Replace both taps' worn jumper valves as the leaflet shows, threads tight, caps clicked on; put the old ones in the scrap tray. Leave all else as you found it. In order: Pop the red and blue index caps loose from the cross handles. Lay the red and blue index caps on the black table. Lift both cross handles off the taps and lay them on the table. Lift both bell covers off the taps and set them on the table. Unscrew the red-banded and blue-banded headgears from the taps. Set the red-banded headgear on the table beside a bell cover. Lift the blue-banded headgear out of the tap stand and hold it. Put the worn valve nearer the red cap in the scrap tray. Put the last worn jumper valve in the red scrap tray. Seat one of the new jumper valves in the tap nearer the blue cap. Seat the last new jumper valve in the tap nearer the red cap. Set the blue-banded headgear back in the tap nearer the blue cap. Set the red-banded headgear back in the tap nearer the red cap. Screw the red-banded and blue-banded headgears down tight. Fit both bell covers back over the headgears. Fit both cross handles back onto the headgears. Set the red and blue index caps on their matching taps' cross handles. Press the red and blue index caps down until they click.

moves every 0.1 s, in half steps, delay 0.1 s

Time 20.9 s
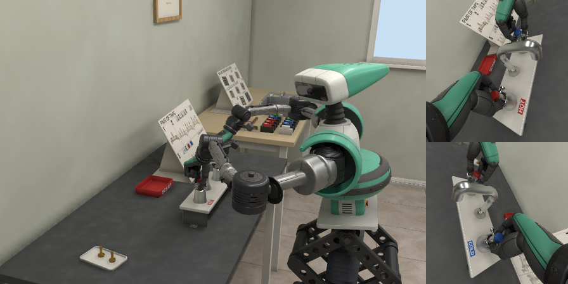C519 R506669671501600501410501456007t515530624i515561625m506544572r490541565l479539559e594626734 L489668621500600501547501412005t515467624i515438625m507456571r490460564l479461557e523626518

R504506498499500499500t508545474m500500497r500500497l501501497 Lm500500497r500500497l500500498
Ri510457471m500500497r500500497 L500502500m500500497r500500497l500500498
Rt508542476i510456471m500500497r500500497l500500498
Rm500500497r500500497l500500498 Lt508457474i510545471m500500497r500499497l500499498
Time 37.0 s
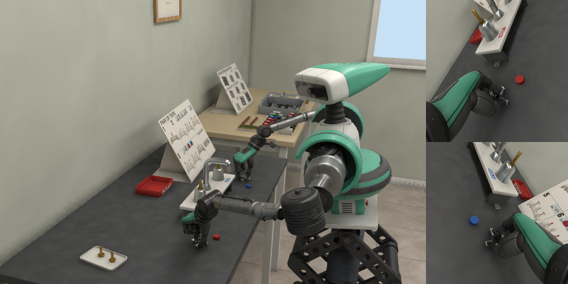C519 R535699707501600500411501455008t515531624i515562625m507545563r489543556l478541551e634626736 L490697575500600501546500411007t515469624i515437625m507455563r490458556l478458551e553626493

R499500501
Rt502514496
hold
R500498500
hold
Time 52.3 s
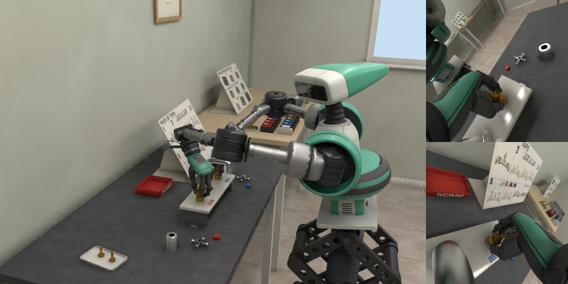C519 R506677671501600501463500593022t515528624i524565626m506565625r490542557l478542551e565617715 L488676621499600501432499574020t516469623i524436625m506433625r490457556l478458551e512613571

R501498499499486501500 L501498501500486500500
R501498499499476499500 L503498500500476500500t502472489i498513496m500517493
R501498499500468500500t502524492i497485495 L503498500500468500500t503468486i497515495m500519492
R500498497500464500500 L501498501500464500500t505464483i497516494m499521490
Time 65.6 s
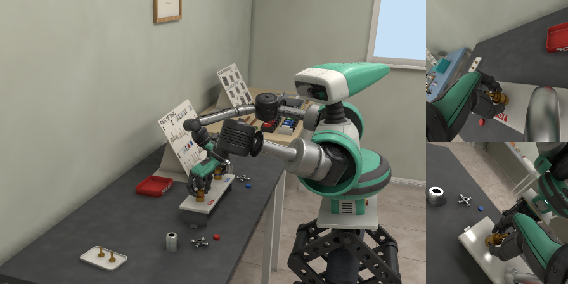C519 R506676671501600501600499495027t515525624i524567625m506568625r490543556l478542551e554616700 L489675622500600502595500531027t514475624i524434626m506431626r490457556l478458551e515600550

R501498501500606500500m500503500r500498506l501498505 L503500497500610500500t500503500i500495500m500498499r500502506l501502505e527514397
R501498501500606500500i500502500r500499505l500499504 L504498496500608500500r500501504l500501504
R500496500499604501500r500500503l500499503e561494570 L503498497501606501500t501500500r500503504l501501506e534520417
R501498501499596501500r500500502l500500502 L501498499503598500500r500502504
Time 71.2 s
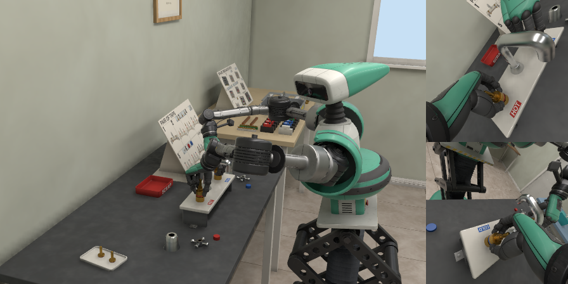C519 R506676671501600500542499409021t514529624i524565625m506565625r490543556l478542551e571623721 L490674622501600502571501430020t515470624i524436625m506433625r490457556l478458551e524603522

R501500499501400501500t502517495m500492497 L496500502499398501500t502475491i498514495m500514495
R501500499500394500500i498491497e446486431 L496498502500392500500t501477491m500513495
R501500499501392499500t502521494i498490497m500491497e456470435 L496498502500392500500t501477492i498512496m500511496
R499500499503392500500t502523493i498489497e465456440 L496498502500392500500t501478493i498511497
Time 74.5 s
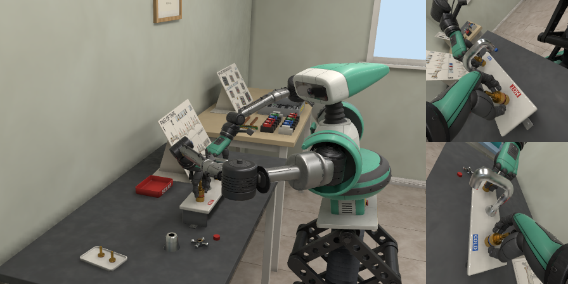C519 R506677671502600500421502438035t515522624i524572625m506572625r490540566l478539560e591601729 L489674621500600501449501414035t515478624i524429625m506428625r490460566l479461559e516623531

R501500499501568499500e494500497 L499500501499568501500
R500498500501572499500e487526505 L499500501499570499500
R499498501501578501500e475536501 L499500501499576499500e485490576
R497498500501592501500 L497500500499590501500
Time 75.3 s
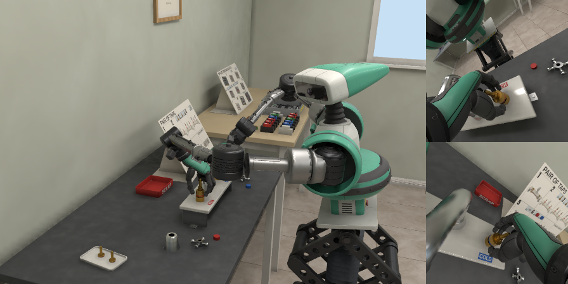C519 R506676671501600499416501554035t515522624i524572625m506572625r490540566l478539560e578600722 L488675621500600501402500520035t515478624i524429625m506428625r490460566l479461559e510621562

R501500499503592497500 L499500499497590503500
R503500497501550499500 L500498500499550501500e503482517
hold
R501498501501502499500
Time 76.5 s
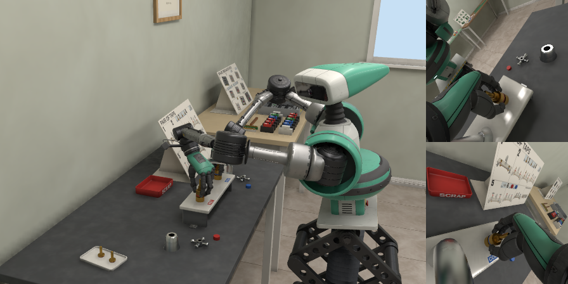C519 R506676671501600500460500592026t515526624i524566626m506567626r490540566l478539560e566600711 L488674621499600500429499571026t515473624i524434626m506431626r490460566l479461559e511615570

R500500500500446500500t502526491i498485495m499486494r500500497l501501498 L500500500500446500500t501488497i499508498m500509498r500500499l500500499
R501500501500412500500t504540481i497478492m499479490e562498554 L503500500501412501500t503470488i497517494m499518494r500500497l500500498e494508462
R501500501500396500500r500500497l501501497 L503500500501396501500t505459479i496524491m499524490l501500497
R501500501500392500500r500500497e582514562 L501498501501392499500t505458477i496524490m499524488r500500497e499502425
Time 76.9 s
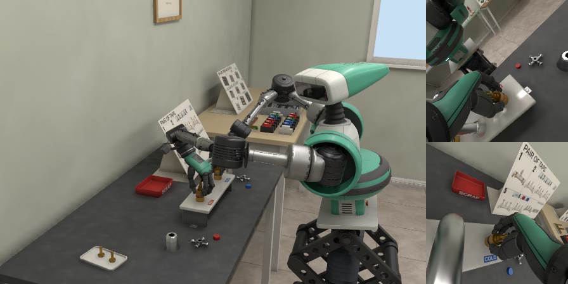C519 R506676671501600501428500570021t516528624i524564625m506564625r490540564l479540558e574600718 L488675621499600500408499539021t516470624i524435625m506432625r490460565l479461559e511616566

R500500503497394500500t503535484i497481493m500482492l500500498 L503498503501394499500t504461479i497522491m499523489r500500497l501499497
R499500501497398500500t502530488i497484495m500485494r500500497l500500498e567520540 L503498503503398500500t502467484i498519493m498519492r500500497e509494408
R500502500497408500500t501524491i497487496m499488495l500500498 L501498501503408500500t501471487i498516494m499517493r500500497l500500498
R500502500499418501500t500519494i498490497m499490496r500501497l500501498 L501498501503418500500t499476490i497513495m500514494r500500497l500500498
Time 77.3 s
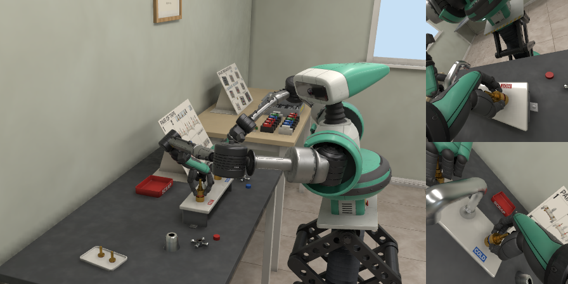C519 R506676671502600501400502507021t516529624i525564625m507565625r490540561l479540556e589604729 L489674620500600499404500471019t518469623i524436625m506433625r490460561l479460555e511616548

R499502501499422501500t500514496i499492498m500492498l500501498 L500500503501422501500t498481493i497510497m500512496l500500498
R497502503500424500500t500513497i499493498m501494498r500501497l500501498 L500498503501424501500t498483494i498508497m500510496r500499498l500499498e523486437
R499502501500426500500l500501498e490558507 L499498501501426501500t497484495i498508498m500509497
R499502501500424500500t500515496r500501498e482574505 L497500500501424501500t498480493i498510497m500511496l500499499
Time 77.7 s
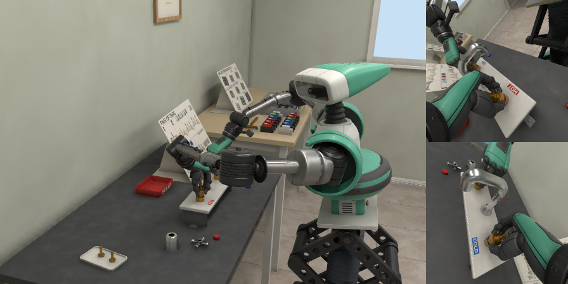C519 R506676671502600501415502448022t516528624i524564625m506565625r490541558l478541553e592608732 L489674621500600500440500420020t517470624i524436625m506433625r490460558l479460553e516615533

R500502503499418499500t500519494i498492498m500493497 L497500500500418500500t499476491i498511496m500512495r499499499l500499499
R499502501499412499500t500521493i498490497m500491496r499502499 L497498500500414500500t500474490i498512496m499514495e531452466
R499502501499418499500t500523492i498487496m499488495 L496498499501420501500t500471488i498514495m499516493r500499499
R500502500500426500500t500525491i498486495 L496498499500428503500t501470487r500498499e521442495
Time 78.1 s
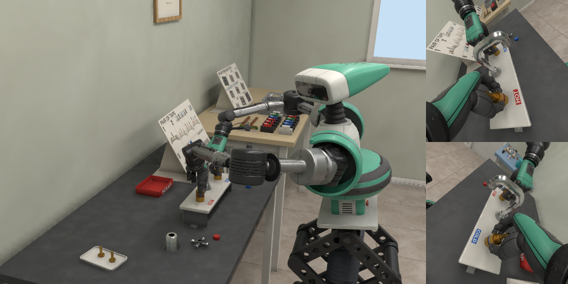C519 R506676671501600500458501409022t516528624i524565626m506565625r490542556l478542551e586619730 L490674621501600500495500400020t516470623i524437625m506433625r490459557l478459551e522608523

R500502500501430499500t500525491m500487495 L496498499499432501500t501471488e513456504
R499502499501430499500 L496500499499432501500e504482504
R499502499501426499500t500526491m500487495 L496500499499428501500t500473490i497513496m500516494e493514502
R500500500501424499500t500524491i497487496m499488495 L496500499500424500500t499476490i497511496m500514494e483528512
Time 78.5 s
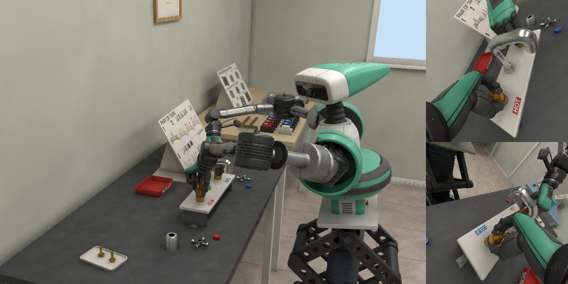C519 R506676671501600500518500402021t516528624i524564625m506565625r489543556l478542551e575622724 L490674622501600501552501415019t516470623i524437625m506433625r490457556l478458551e525600523

R500502497503416500500t500523492 L496500499500414500500t499477491
R500502497503402500500t500522493i498488497m500489496e437492433 L496500499499402501500t499478492m500513495
R500500497503394500500t500521493m500490496 L494498500497394500500
R500500497503392500500e451478433 L494498500500392500500t499477492e470480600
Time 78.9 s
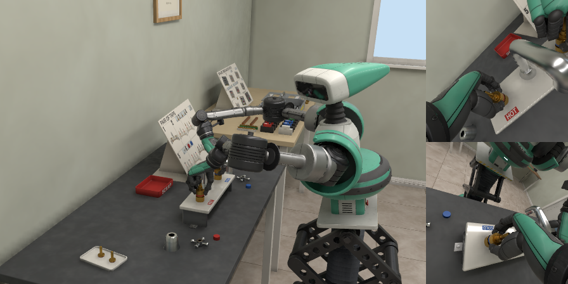C519 R506676671501600500573499432021t516528624i524564625m506564625r489543556l478542551e562622712 L490674622500600502593500462020t516470623i524437625m506433625r490457556l478458551e520602530

R500500497503390500500t499519494i498490497m500491497e461458436 L496498499500392500500i499510497
R500500497503392500500t499518495m500492497e472456447 L497498497497392500500
R500500497504424498500t498517495 L499498499497424500500
R500500497504466498500t498516495i498491497 L501498499497468500500t500477492i498508497m499512495
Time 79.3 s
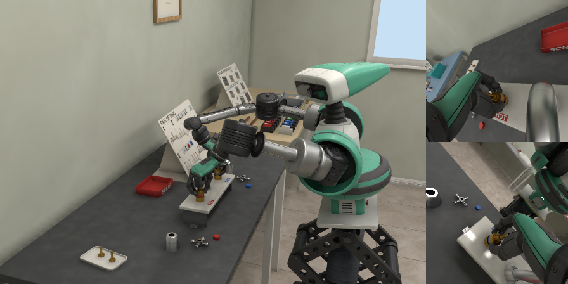C519 R506676671500600499600500505022t516528624i524565626m506565625r489543556l478542551e554615700 L489674622500600502591499541020t515471624i524438625m506433625r490457556l478458551e514600551

Rm500492497 L501498496500492500500t501479493i498507498
Rt499518495i498490497
R501500499t499519494i498489497m500491497 Lt501481494i499506498m500511496
R501500499501502501500t499509498i499495499m500496499 L503498497499504499500t500491498i499503499m500505498
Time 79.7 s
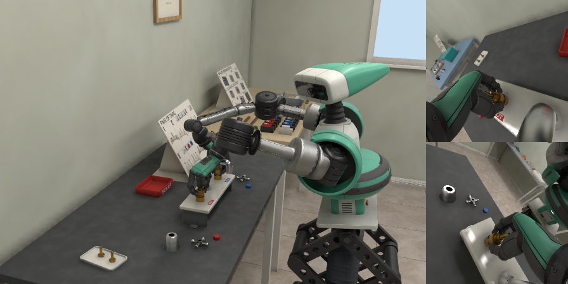C519 R506675671501600500598499520022t516528624i524565625m506565625r489543556l478542551e554614698 L489674623499600502584500554020t514471624i524437625m506433625r490457556l478458551e514600554

R500500500501504501500t500499500i500501500m500501500 L503498497499506499500t499500500i500500499m500499500
R500500500501510501500i500501500m500501500 L503498497501512499500t499501500i500499500
R500500500503518500500t500498500i500502500m500501500 L503500497501520499500t499501500i500499500m500498500
R501500499501548499500t500498500i500502500m500502500e506504511 L503500497500546500500t499502500i500498500m500498500
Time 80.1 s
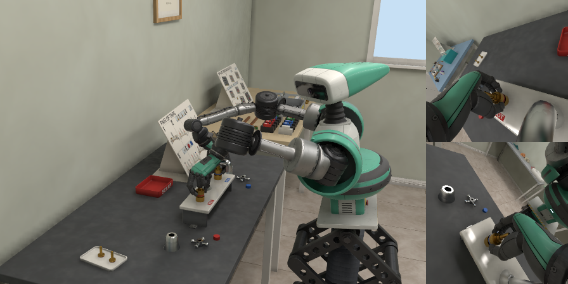C519 R506676671501600500599499516025t516527624i524566626m506566626r489543556l478542551e554614699 L489674622500600502586500550024t514473624i524436625m506432625r490457556l478458551e514600553

R501500499500582500500t500496500i500504500m500504500 L503500497500582500500t499503500i500497500m500496500e516494427
R501500501500602500500t500496500i500504500m500504500r500498504l501498503 L501500496500604500500t500505500i500494500m500497500r500502504l500500503
R501498501500608500500t500498500r500499504l500499503e538506559 L503500497500608500500t501504500m500499500r500501503l500501503
R501500501500606500500r500498507l501498505 L504500496500608500500t501502500i499497500r500502506l501502506
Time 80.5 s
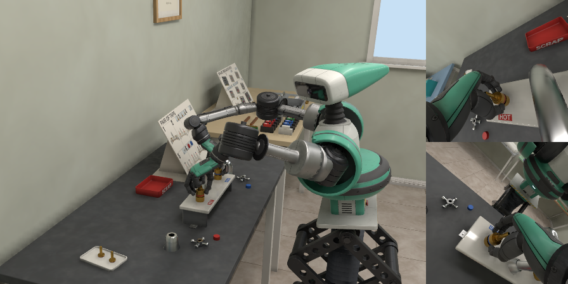C519 R506676671501600501593499464033t515523624i524570626m506570626r490542557l478541552e557616704 L489674622500600501600500500031t514477624i524432625m506428625r490457557l478459552e517600539

R501498501500604500500r500499504l500499503e561496570 L503500497500606500500t501500500r500501504l500501503e532520418
R501498501500598500500r500500503 L503500497501598499500r500500504l500500503
R503498503499588501500r500500502l500500502 L501498499503588500500r500500502l500500502
R501500501499580501500r500499503e563492550 L500498500503580500500r500500502
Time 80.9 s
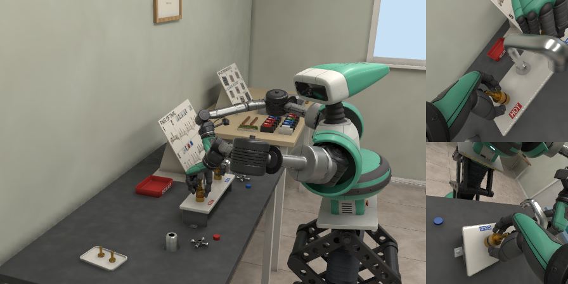C519 R506676671502600501543501410034t515522624i524572626m506571626r490541563l478539556e568616718 L489674621501600500572499431034t515478624i523429625m506428625r490459563l478460557e523604523

R501498501499576501500r500500502l501500502 L499498501503578500500r500500502
R501498501500574500500r500500502e558482535 L499498501503576500500r500500502l501500501e491548495
R501500501500576500500l501500501 L499498501503576500500r500501501e485564505
R501500499499580501500 L499500499501580499500r500501501l500501501e480562519
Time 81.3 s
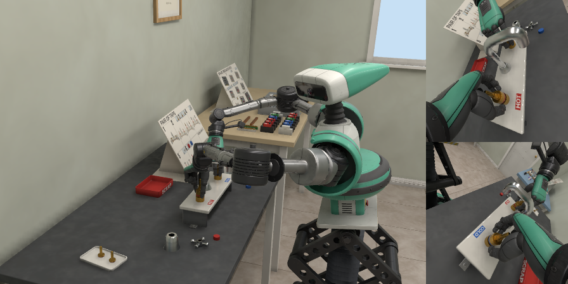C519 R506676671502600501486501401034t515522624i524572626m506571626r490541565l479539559e581613727 L489674621500600500522500403034t515478624i523429625m506428625r490459565l478460559e523611520

R501498499500586503500 L500500500501586499500
R501498499500582500500e535448503 L500500500501582499500
R501496499499572501500 L499498501503572500500
R501498499500564500500 L499500501500566500500
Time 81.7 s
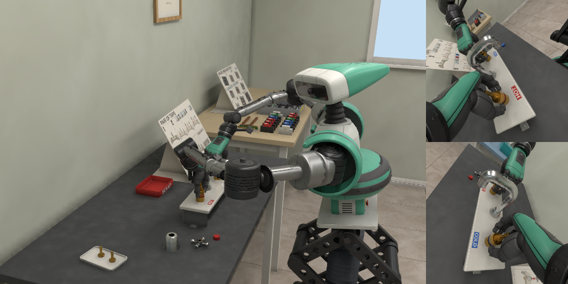C519 R506676671502600500431502427034t515522624i524572626m506571626r490540566l479539559e590605730 L489674621500600500463500407034t515478624i523429625m506428625r490460566l478461560e518621527

R501500499500564500500e502460486 L499500501499564501500e478502559
R501500499501566499500e498488496 L499500501499566501500
R501498499501570499500e489520503 L499500501500570500500
R500500500501576501500e477538504 L499500501500574500500
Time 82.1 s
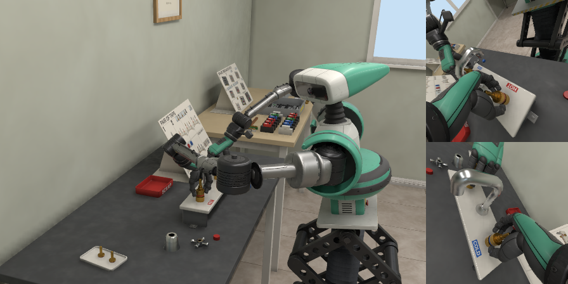C519 R506676671502600500405502468034t515522624i524572626m506571626r490540566l479539559e592597728 L489674621500600500423500436034t515478624i523429625m506428625r490460566l478461560e513622539

R497498500501590501500 L497498503499588501500e486488588
R499498499500602500500 L499500501497600503500
R499496499501606501500 L497498500499606501500e498484591
R500498500503608500500 L497502500499608501500e503474579
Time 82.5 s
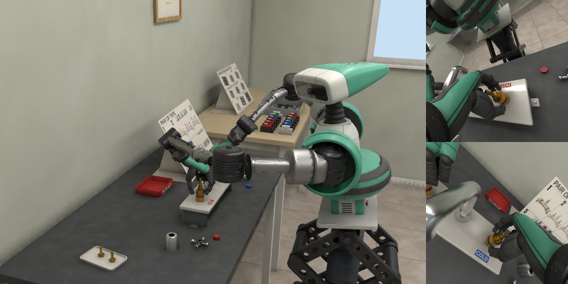C519 R506676671501600499405501532034t515522624i524572626m506571626r490540566l479539559e583600725 L488674621500600501400500496034t515478624i523429625m506428625r490460566l478461560e510621557

R500498500501608499500 L499498501497608503500e508458565
R501500499501598499500 L499498499497596503500e507458548
R503500497503560497500 L499498499499558501500
L500500500499520501500
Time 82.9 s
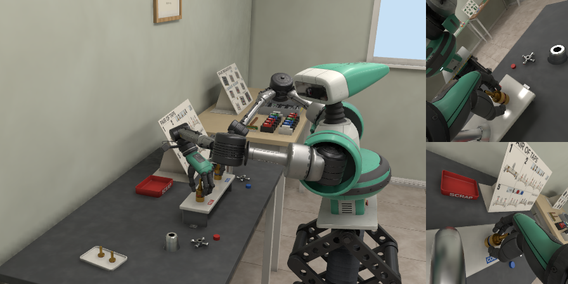C519 R506676671499600500455500589034t515522624i524572626m506571626r490540566l479539559e568599712 L488674621500600501426499567034t515478624i523429625m506428625r490460566l478461560e511614570

L500500500
hold
Rt500503500i500495499m501496499 Lt500497500i500502500m500504500
R500498500500498500500t500505500i500493499m501494499 L501500499500498500500t500495500i500504500m500505500
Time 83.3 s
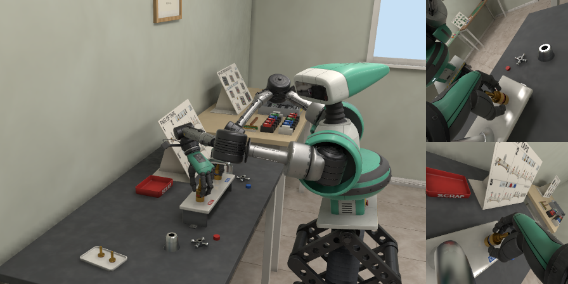C519 R506676671501600501463500593034t515522624i524572626m506571626r490540566l479539559e566599710 L488674621499600501432499574034t515478624i523429625m506428625r490460566l478461560e512614571

R501498501500496500500i500494500m500495500 L501500499500494500500m500505500
R501500501500494500500t499504500i500496500m500501500 L500500500500494500500t500496500i500504500m500500499
R501500499500492500500t499499500i499500500m500499500 L500500500500494500500t500496500i500504500
R501500499500490500500t501519494i498491497m500490496r500500498l500500499 L500500500500490500500t500500499i500499500m500502499
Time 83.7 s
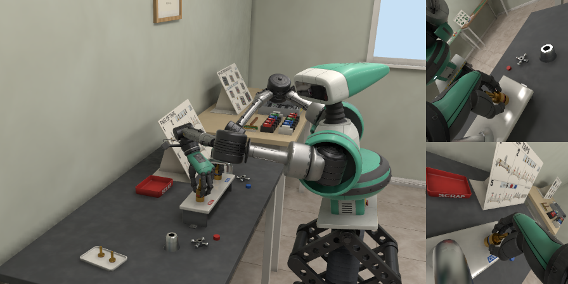C519 R506675671501600501461500592026t516526624i524566626m506567626r490540566l479539559e566599711 L488674621499600500430499572026t515474624i523433625m506431626r490460566l478461560e511614571

R501500499500478500500t503533487i497483494m499483493r500500497l500500497 L499500499500476500500t502482495i499507498m500511497r500500498l501499498
R500500500499442499500t503529489i498484495m499485494 L500500500500442500500t504467486i498516494m500519493r500500497
R500500500499410499500t503532486i498482494m499484493r500500497l501501497 L501498499501410501500t504466485i498517494m499519492r500500497l501499497e494506459
R501500501499396501500t503533486r500500497 L503498500501396501500t504469487i498515495r500500497
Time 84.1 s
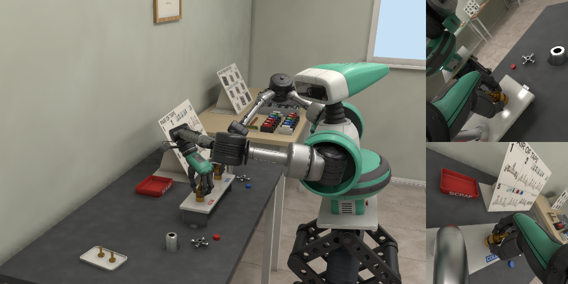C519 R506676671501600500441500581021t515529624i524565625m506565625r490540564l479539557e570599715 L488674621500600500416500554021t515469623i524435625m506432625r490460564l479460558e511615569

R501500501499394501500t504535484i497482493m500483492l501501498e582516562 L504498501500394500500r500500497l500500498e500504421
R500500500500394500500t505536483i497481493r500500497l500500498 L504498501501394499500t503469486i497515495r500500497l500500498e502496415
R500500500499398499500t504533485i497483494m500484493l500500498 L503498500501398499500t501470486i497514495m500517493r500500497l500500498
R500502500497408500500t504531487i497484495m499485494r500501497l500500498 L501498501503408500500t500471488m500516494r500500497l500499498
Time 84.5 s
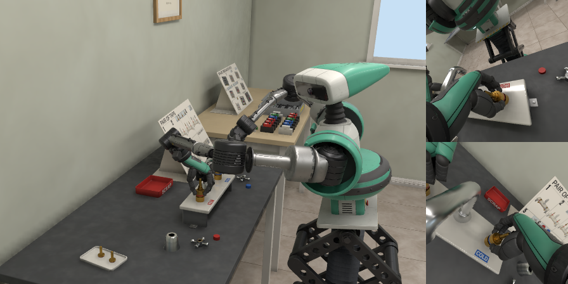C519 R506676671502600501401502515021t515529624i524565625m506565625r490540560l479540554e586602727 L489674620499600499402499478020t517469624i524436624m505433625r490460561l479460555e511616553

R500502500499418501500t504528488i497486495m499486494r500501497l500501498 L501498501503418500500e518490424
R499500501499424501500t504525491i498488496m499488495 L501498501501424501500t501468486i498515495m500517493r500499498l500499498
R499500501499426501500t504523492m500489496r500501498l500501499e500536508 L500500503500426500500t501467484m500518492l500499498
R499500501499426501500t503523492e492560509 L499500501503426500500t501468486m500517493
